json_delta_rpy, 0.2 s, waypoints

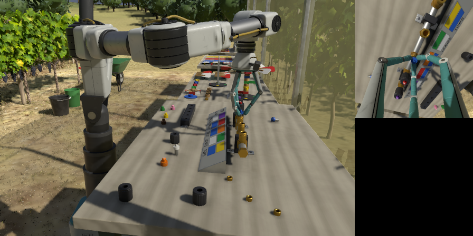R 568 -228 101, 0 1 -100, -95 31 0, 15, tips 0 -13 200, 12 8 199, -13 7 199. Base. Camera 328 -1156 387, 2 95 -31, 100 -2 0

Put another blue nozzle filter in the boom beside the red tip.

{"arm": {"position": {"x": 0.1, "y": -0.1, "z": -7.3}, "grip": 0.00, "thumb": {"thumb_x": 0.0, "thumb_y": 5.2, "thumb_z": -1.6}, "index": {"index_x": -6.8, "index_y": -4.1, "index_z": -2.7}, "middle": {"middle_x": 5.3, "middle_y": -3.3, "middle_z": -2.0}}}
